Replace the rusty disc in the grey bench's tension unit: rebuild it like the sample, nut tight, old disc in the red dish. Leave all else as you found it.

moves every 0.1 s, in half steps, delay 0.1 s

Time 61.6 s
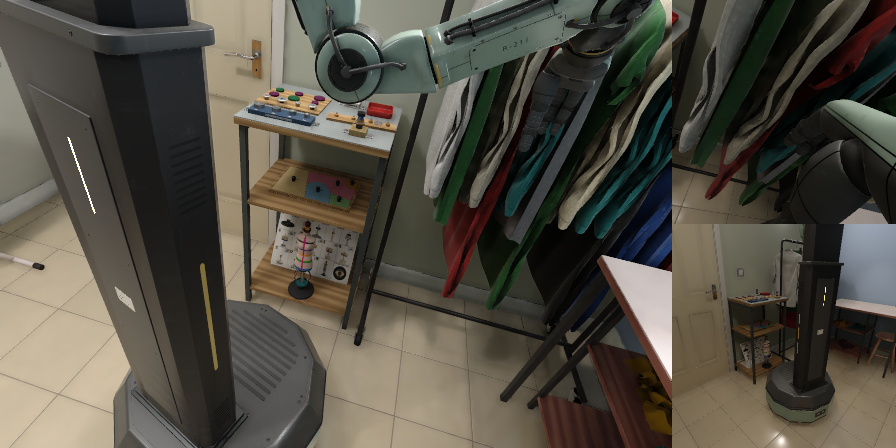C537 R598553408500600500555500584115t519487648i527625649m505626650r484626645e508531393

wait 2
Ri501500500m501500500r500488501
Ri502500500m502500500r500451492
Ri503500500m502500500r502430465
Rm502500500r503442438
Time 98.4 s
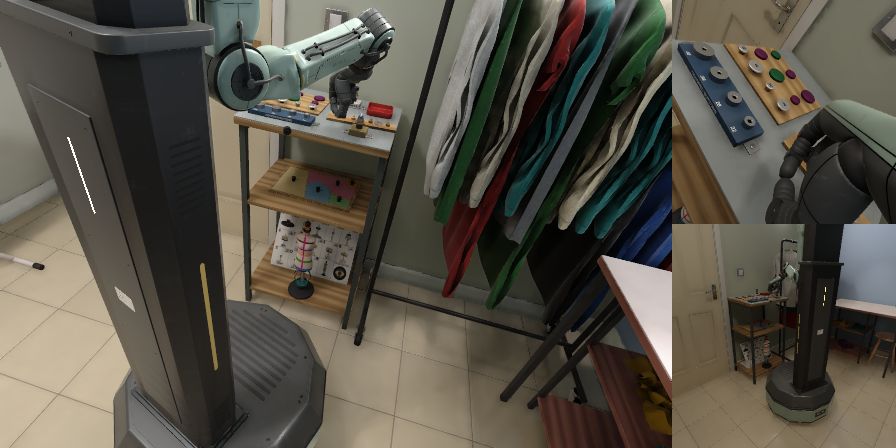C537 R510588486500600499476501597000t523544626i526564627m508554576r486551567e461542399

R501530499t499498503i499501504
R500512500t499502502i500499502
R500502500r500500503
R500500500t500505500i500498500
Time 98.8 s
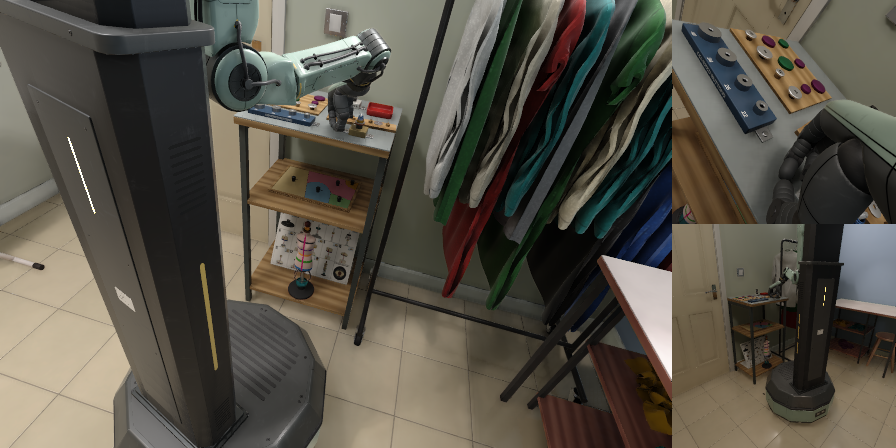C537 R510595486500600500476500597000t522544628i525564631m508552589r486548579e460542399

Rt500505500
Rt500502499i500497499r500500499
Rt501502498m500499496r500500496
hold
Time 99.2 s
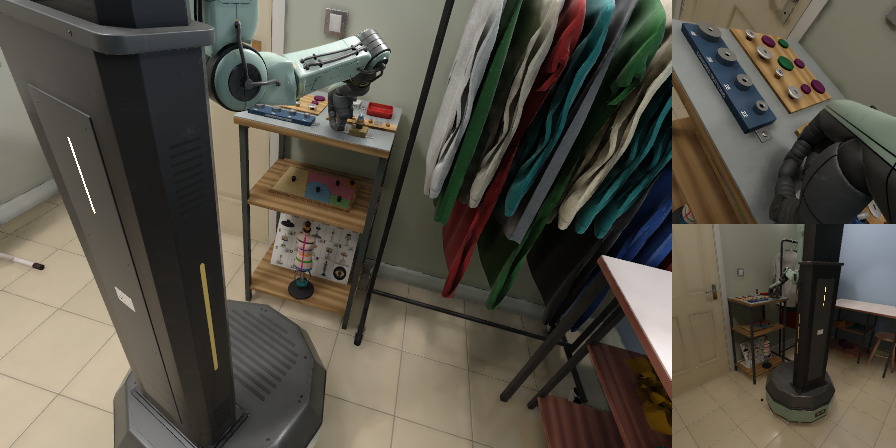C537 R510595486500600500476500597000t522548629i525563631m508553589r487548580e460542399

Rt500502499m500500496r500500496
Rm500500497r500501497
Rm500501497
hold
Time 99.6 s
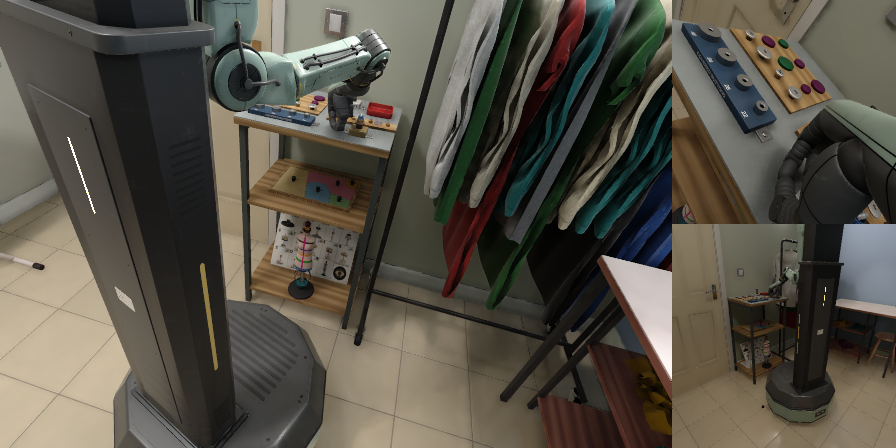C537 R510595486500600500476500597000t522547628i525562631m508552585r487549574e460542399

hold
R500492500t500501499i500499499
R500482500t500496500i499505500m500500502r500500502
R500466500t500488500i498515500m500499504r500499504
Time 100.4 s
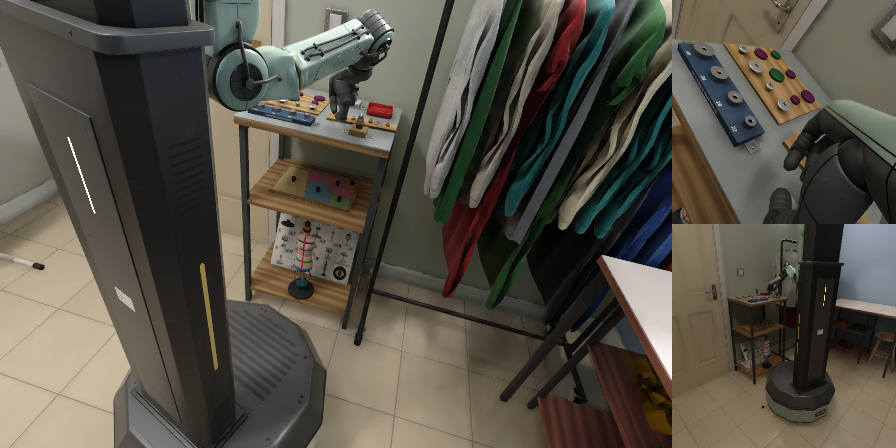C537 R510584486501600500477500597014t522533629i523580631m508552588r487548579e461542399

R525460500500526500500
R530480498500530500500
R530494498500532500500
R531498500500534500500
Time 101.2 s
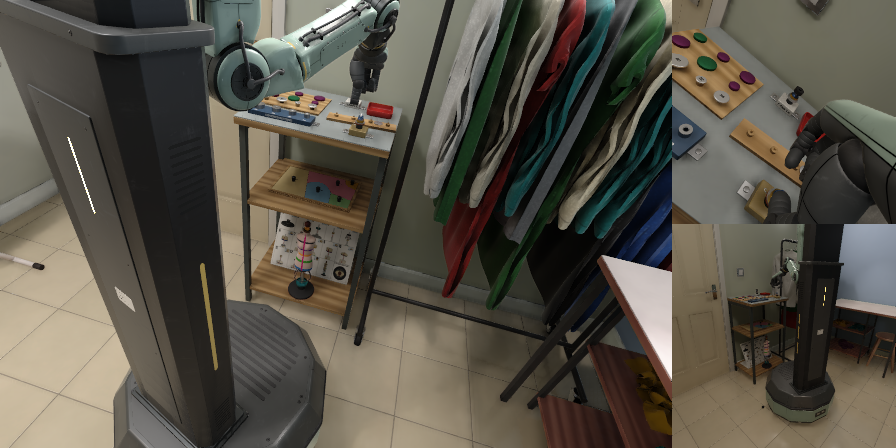C537 R522574486500600500519500598017t522531629i523582631m508552589r487548580e461542400

R514500500499516499500
R507500501
hold
hold
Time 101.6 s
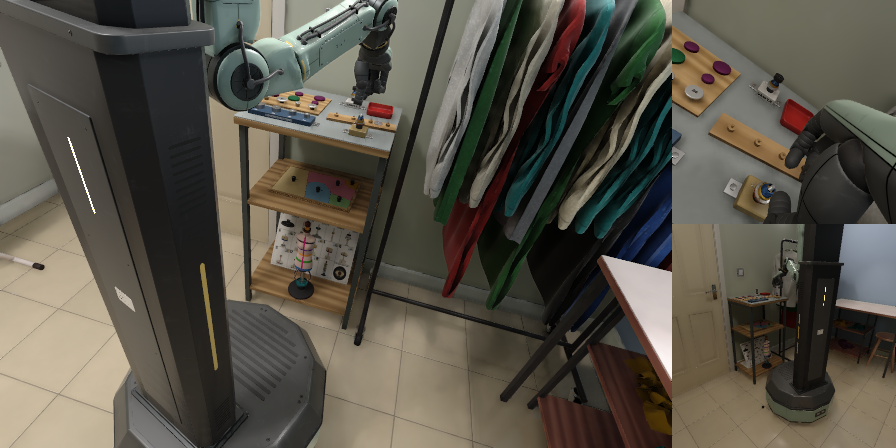C537 R526574486500600500531500595017t522531629i523582631m508552589r487548580e461542400

hold
R498500490500504500500
R498500479499508501500
R495502462496512504500
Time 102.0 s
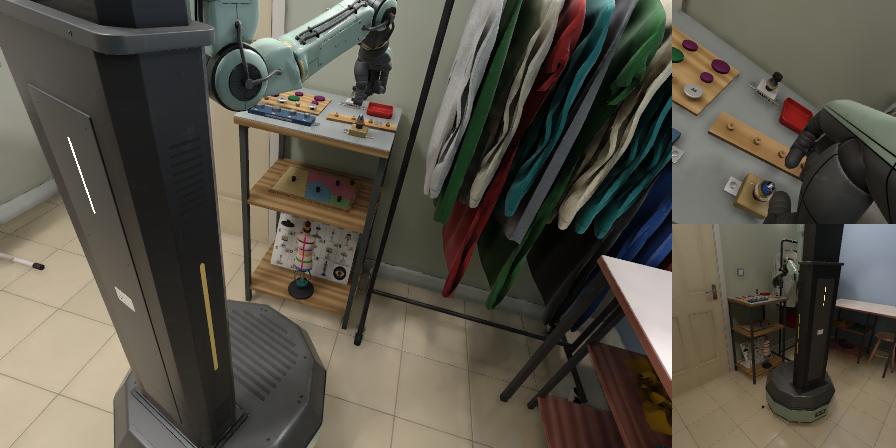C537 R526574484500600500533500594017t522531629i523582631m508552589r487548580e460542399

R494502444493518504500
R496502426490526504500
R498504414487532507500
R503504408486532509500
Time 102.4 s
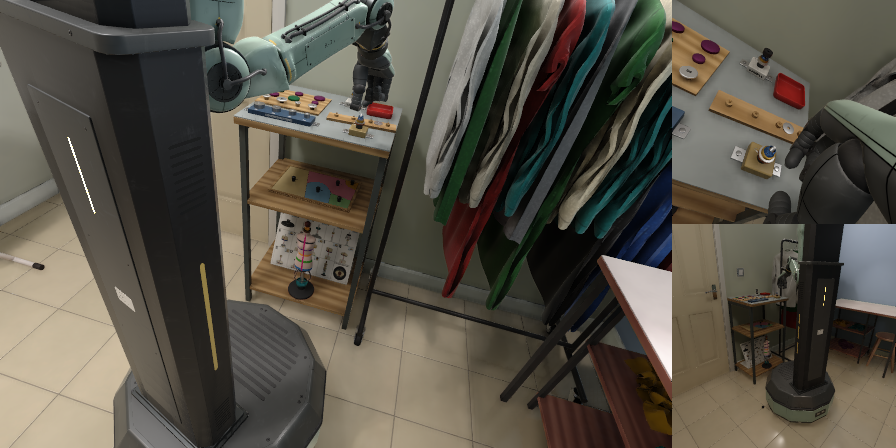C537 R525575470496600494548507587017t522531629i523582631m508552589r487548580e454542394

R513504407486532509500
R523504408487532510500
R530504409487532513500
R540502410486532514500
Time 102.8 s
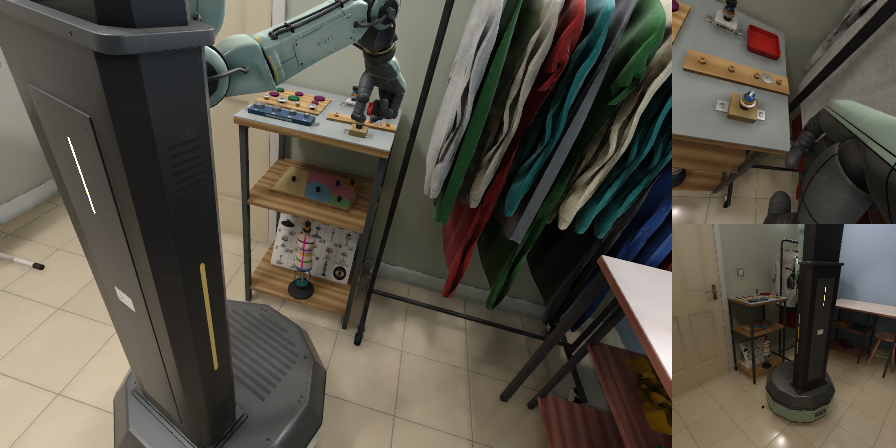C537 R528576450486598488567518572017t522531629i523582631m508552589r487548580e447541392

R546504410486532514500
R548504413486532514500
R549504416486530514500
R543502427489526511500
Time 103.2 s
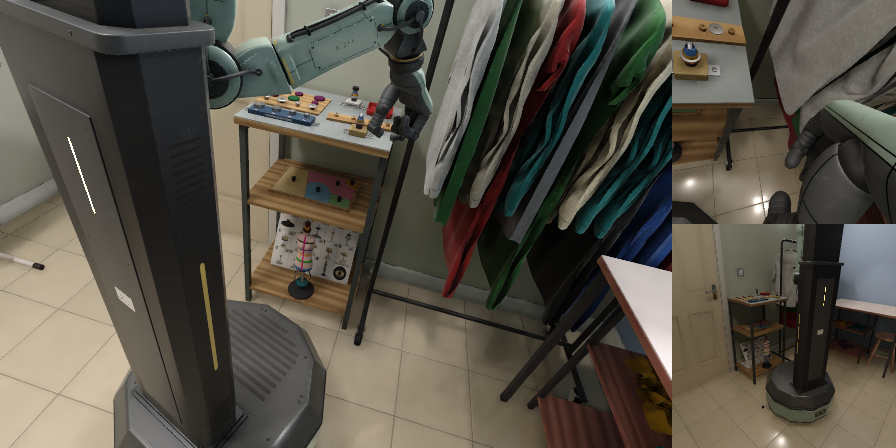C537 R537576430471595485580532551017t522531629i523582631m508552589r487548580e452542398

R535502442489520509500
R524500459492514506500
R515500476494508503500
hold
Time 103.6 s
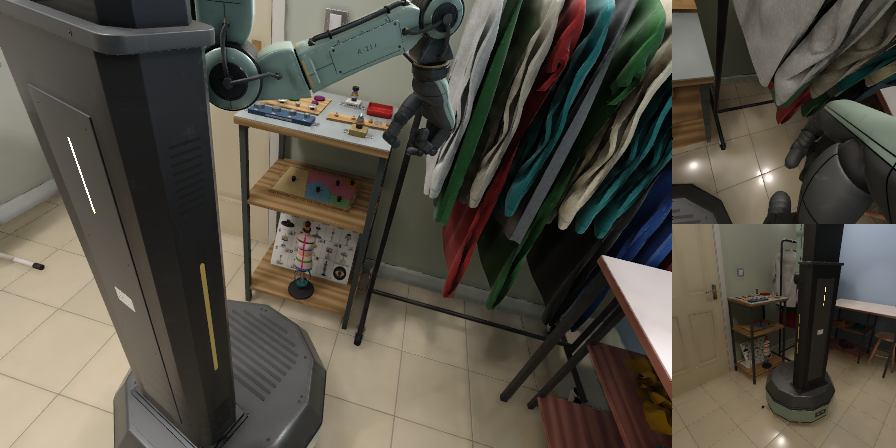C537 R543576418463592485584540538017t522531629i523582631m508552589r487548580e461542401

hold
R500500500
R500500500500500500500
hold
R496498507500496500500
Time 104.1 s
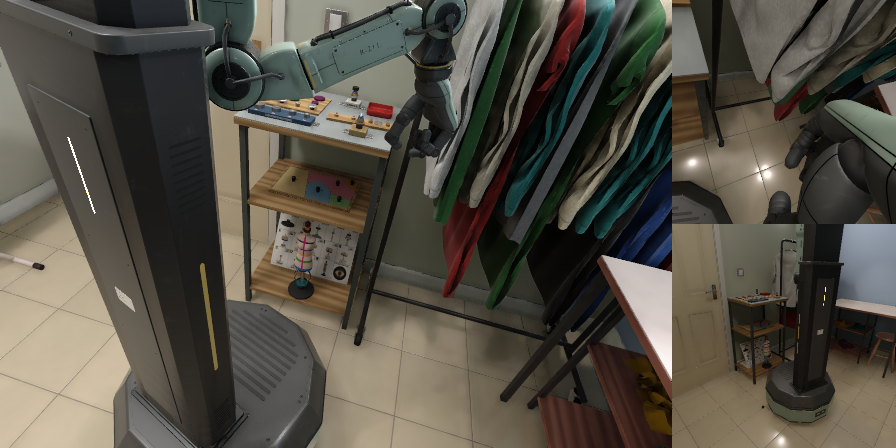C537 R544577418463591484584540537017t522531629i523582631m508552589r487548580e462542401

R490498516501490499500
R482498530503482497500
R474496541506476497500
R468494550507470496500
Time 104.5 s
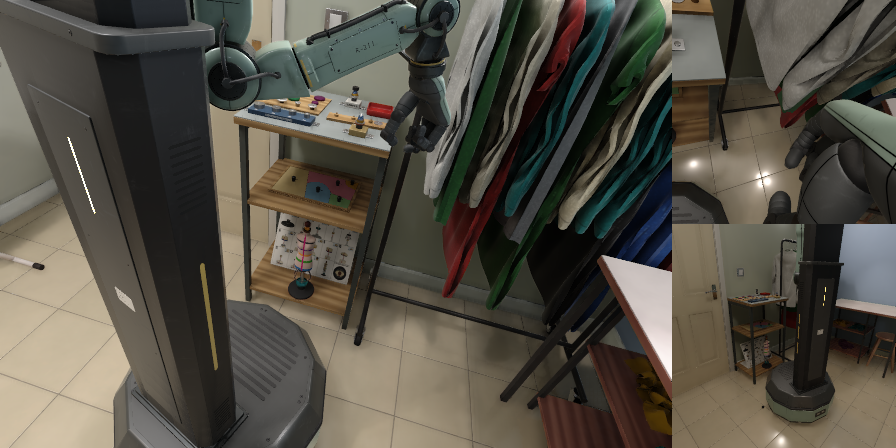C537 R541576423466592481580539546017t522531629i523582631m508552589r487548580e460542400

R464494554507466496500
R462496556507466496500
R464494557507466496500
R464496557507466496500
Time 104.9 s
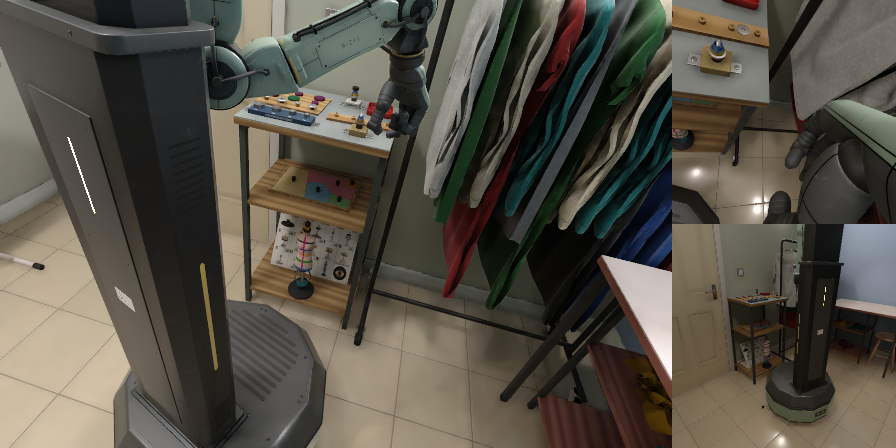C537 R533575434475594478567533566017t522531629i523582631m508552589r487548580e455542399

R464496557507466496500
R462494556507466496500
R461494554507466496500
R460496550508466497500
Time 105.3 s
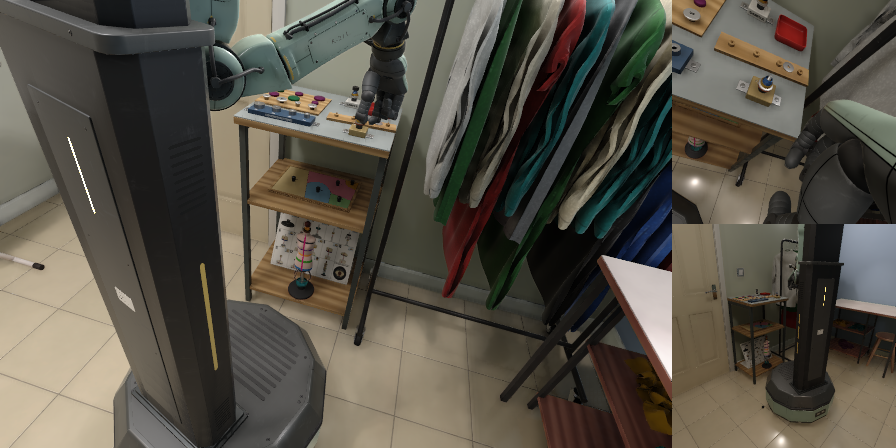C537 R525574447485596476548528583017t522531629i523582631m508552589r487548580e453542396

R460498547507466499500
R457498544504466499500
R454498542504466499500
R452498537504466499500
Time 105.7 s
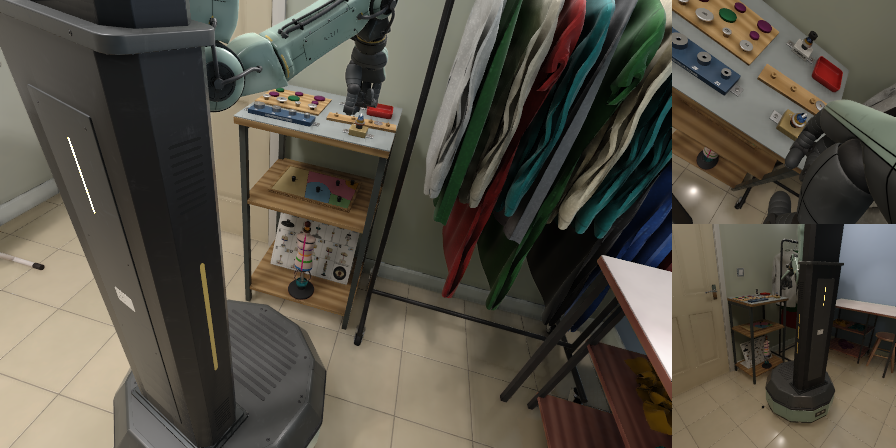C537 R516573457493597477525524594017t522531629i523582631m508552589r487548580e452542394

R451498533503466500500
R448498530503466500500
R447500529500464500500
R445502525500464500500
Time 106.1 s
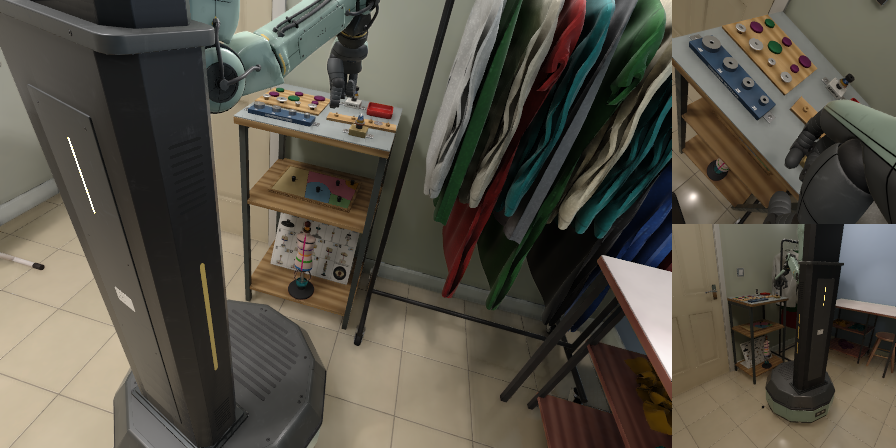C537 R505573464501597477499523597017t522531629i523582631m508552589r487548580e453541392

R445502522499466501500
R444502520499466501500
R442502519499466501500
R442502519499466501500
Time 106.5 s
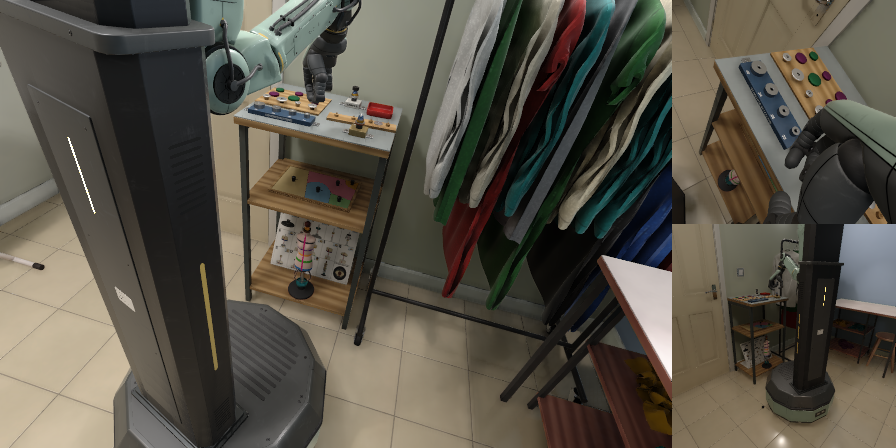C537 R493573469508597477473524593017t522531629i523582631m508552589r487548580e454541391

R442500519500466503500
R442500519500464503500
R444502520500464500500
R444502520500466500500
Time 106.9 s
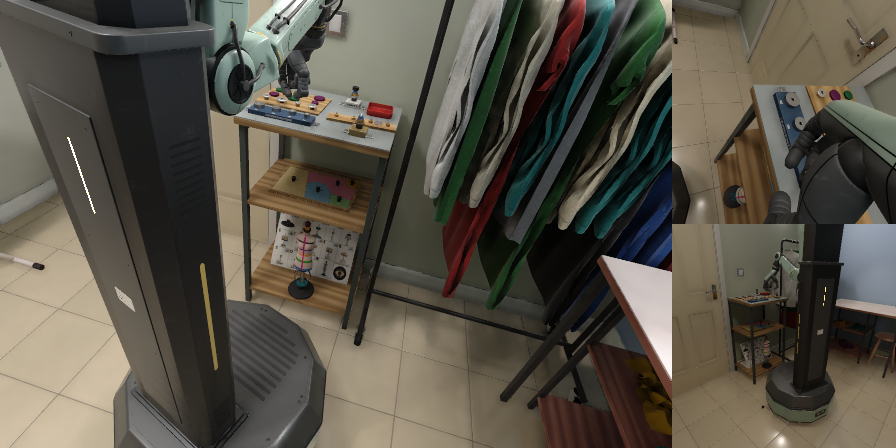C537 R480574473514597479449525582017t522531629i523582631m508552589r487548580e457542391

R444500520499466501500
R446500518499468501500
R452502515499472501500
R466502512500478503500
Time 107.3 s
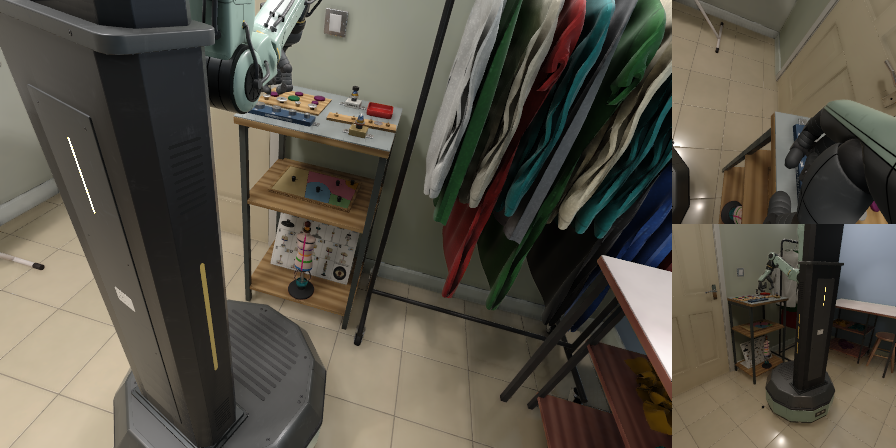C537 R468574477520596482430527566017t522531629i523582631m508552589r487548580e460542394

R480500509500486503500
R490500504
hold
hold
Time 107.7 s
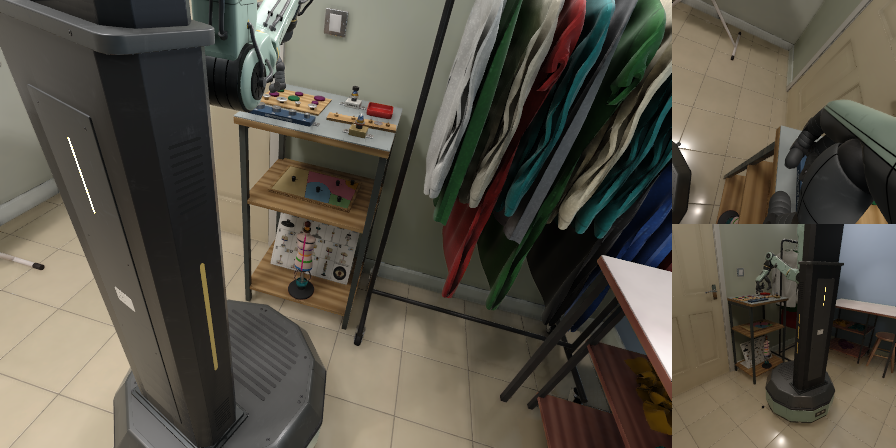C537 R463574479520597484424526559017t522531629i523582631m508552589r487548580e461542396

hold
B500500501
B500500505
B500500511
B500500517
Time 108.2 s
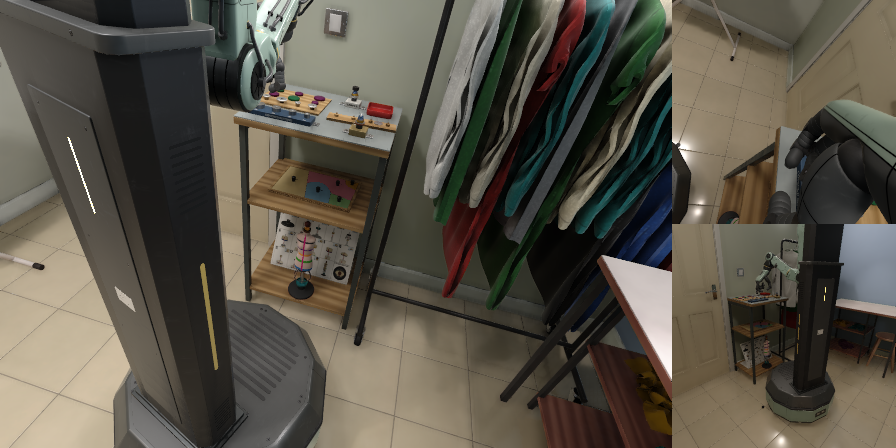C537 R463574479520597484424526559017t522531629i523582631m508552589r487548580e461542396

B500500522
B500500528
B500500533
B500500537
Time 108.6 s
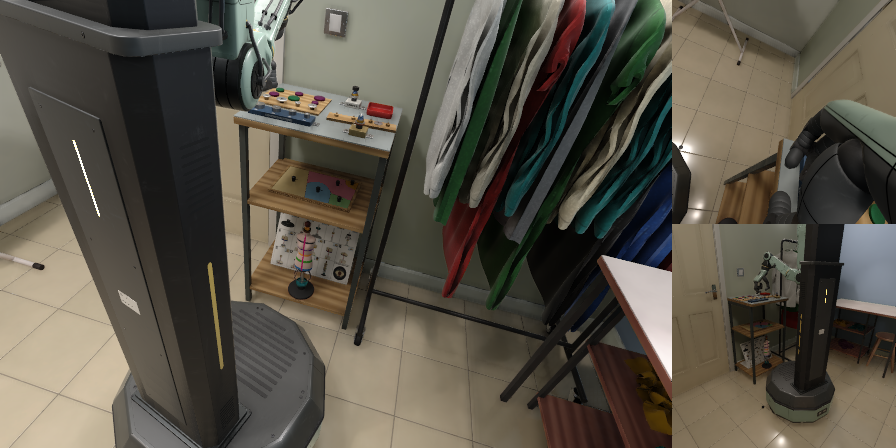C537 R457574479521597485420526554017t522531629i523582631m508552589r487548580e460542397

B500500541
B500500546
B500500551
R497498500 B500500554
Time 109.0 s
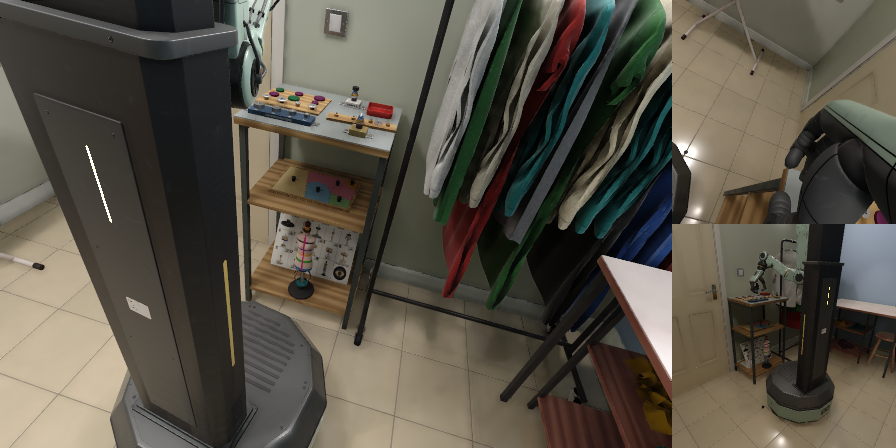C537 R445574479523597488414526544017t522531629i523582631m508552589r487548580e458542398

B500500557
R500500500 B500500560
B500500563
B500500565
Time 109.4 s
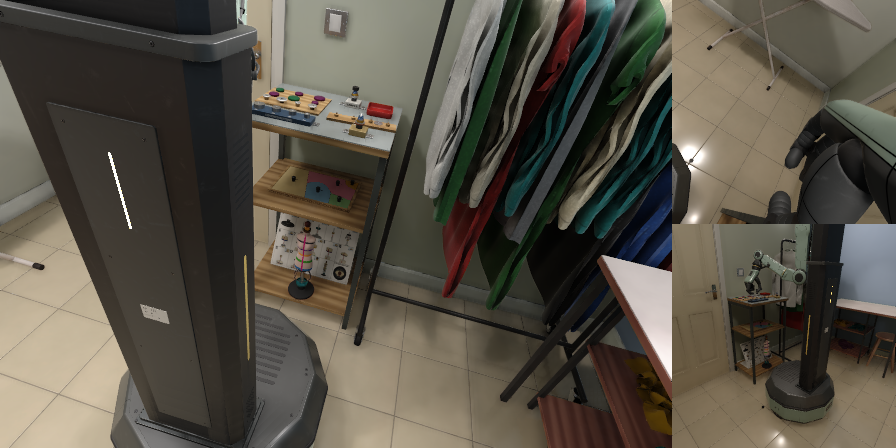C537 R428574477525597492407526528017t522531629i523582631m508552589r487548580e456542399

B500500566
B500500567
B500500568
B500500569
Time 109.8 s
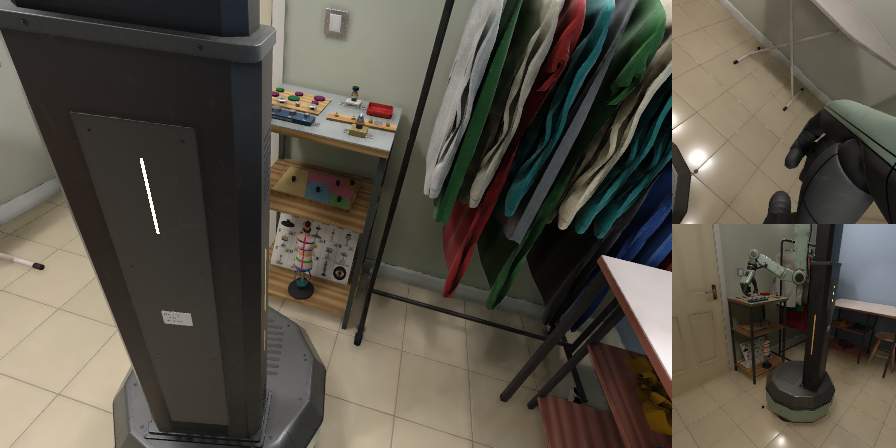C537 R409574470526597497404526508017t522531629i523582631m508552589r487548580e453542400

B500500569
B500500568
B500500566
B500500564
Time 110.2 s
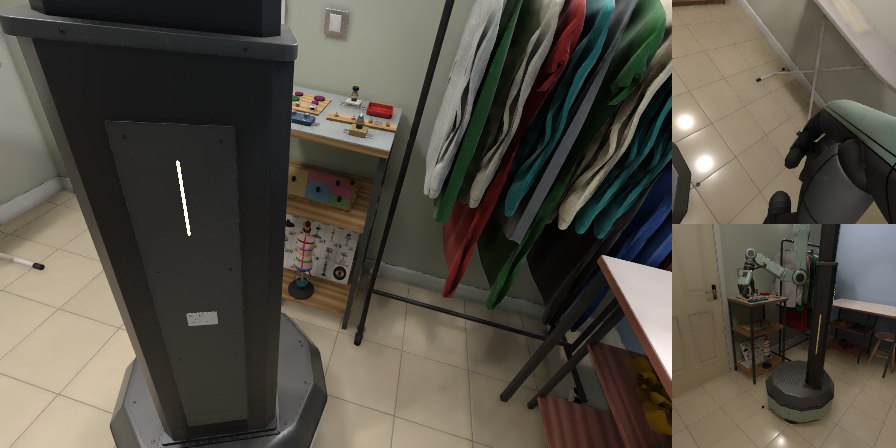C537 R392574459526597503404526488017t522531629i523582631m508552589r487548580e449542400

B500500563
B500500561
B500500558
B500500554
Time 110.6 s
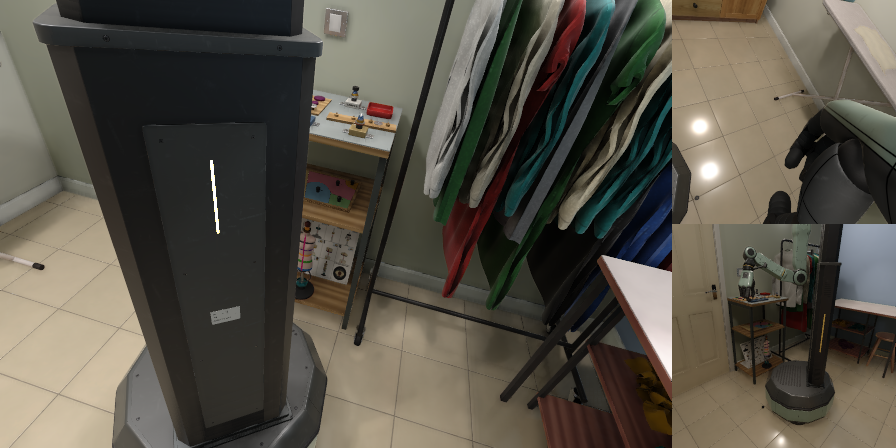C537 R378574446525597508408526469017t522531629i523582631m508552589r487548580e446542399

B500500551
B500500546
B500500542
B500500538
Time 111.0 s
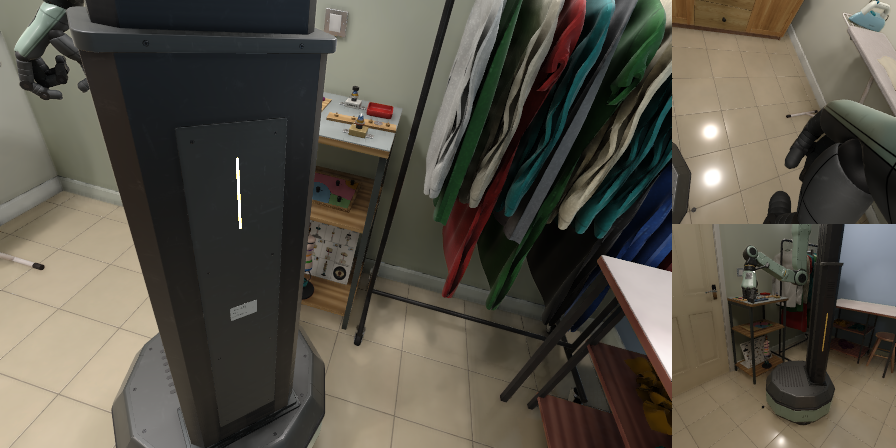C537 R369574434523597512415526455017t522531629i523582631m508552589r487548580e444542398

B500500533
B500500528
R501500501 B500500523
B500500517
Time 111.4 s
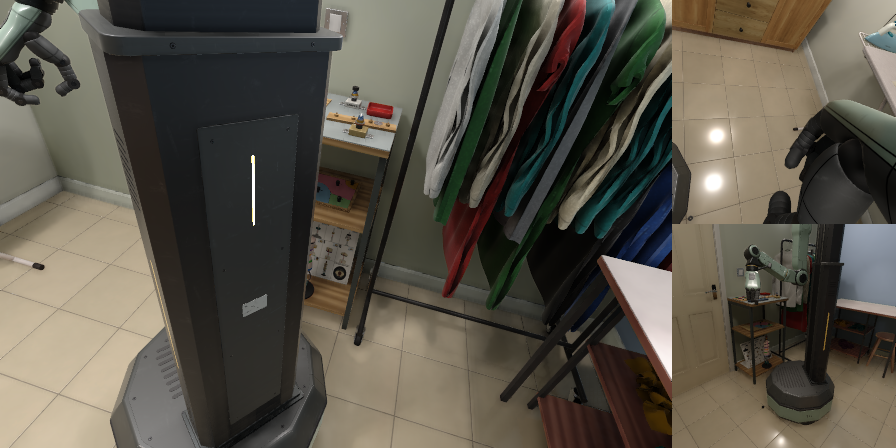C537 R365574425522597514420526446017t522531629i523582631m508552589r487548580e443542397

B500500511
B500500506
B497500502
B489500500
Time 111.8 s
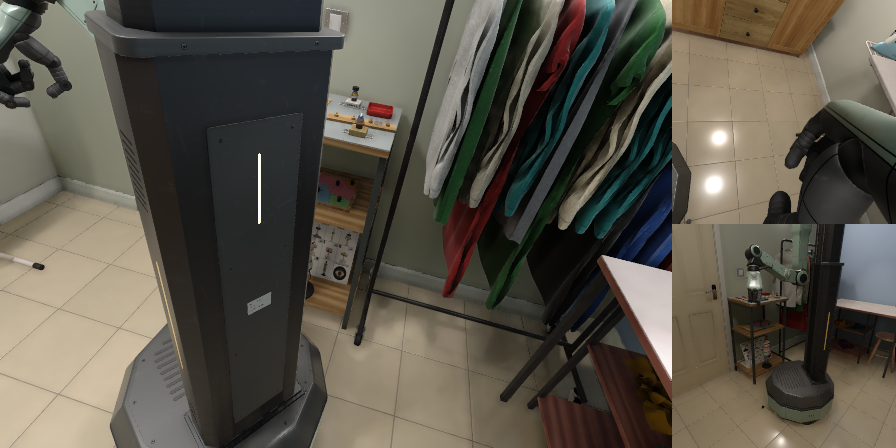C537 R363574422521597515422526443017t522531629i523582631m508552589r487548580e442542397

B478500500
B466500500
B457500500
B451500500
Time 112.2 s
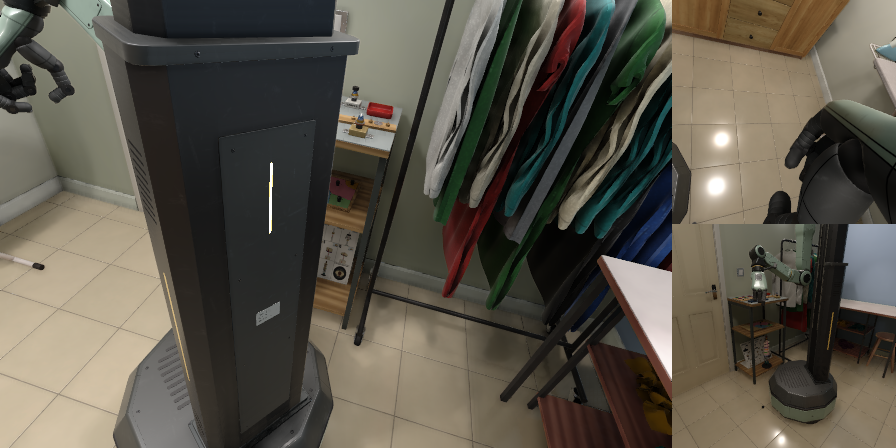C537 R369574415521597515422526443017t522531629i523582631m508552589r487548580e448542390

B447500500
B445500501
B446500501
B450500501
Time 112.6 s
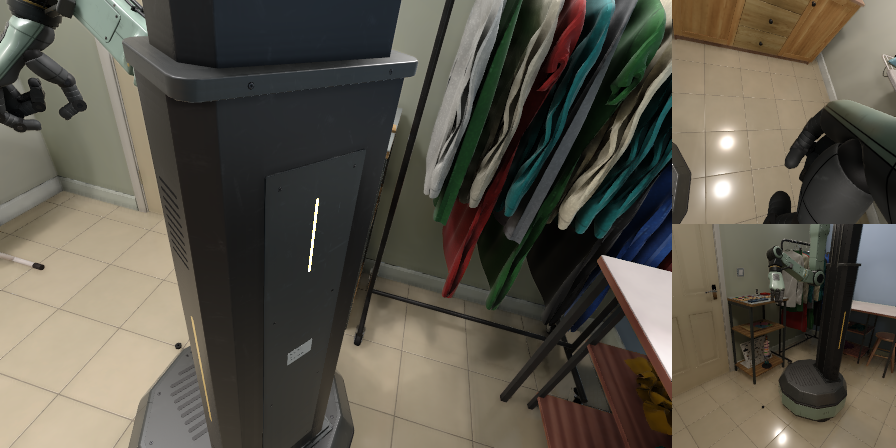C537 R384574397521597515422526443017t522531629i523582631m508552589r487548580e463542372

B456500500
B465500500
B475500500
B487500500
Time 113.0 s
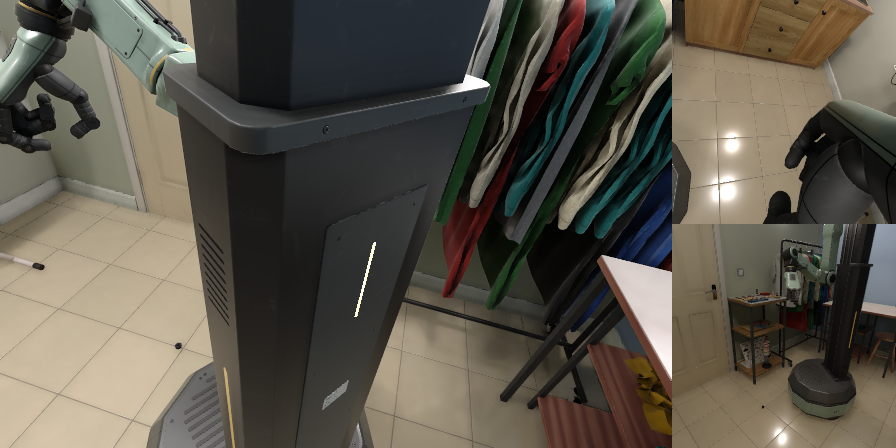C537 R398574382521597515422526443017t522531629i523582631m508552589r487548580e476542358

hold
hold
hold
hold
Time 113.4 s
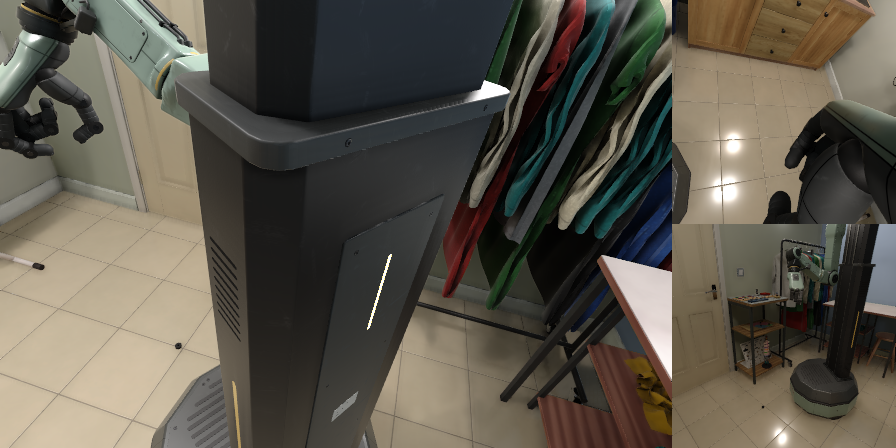C537 R399574380521597515422526443017t522531629i523582631m508552589r487548580e479542355

hold
hold
hold
hold
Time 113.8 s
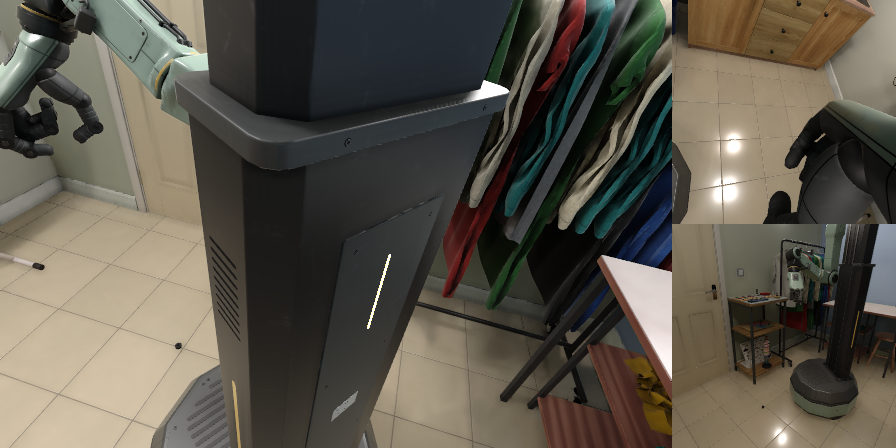C537 R399574380521597515422526443017t522531629i523582631m508552589r487548580e478542355

R499502507500502500500
R499506516500506503500
R499512530499510504500
R496518544499514504500
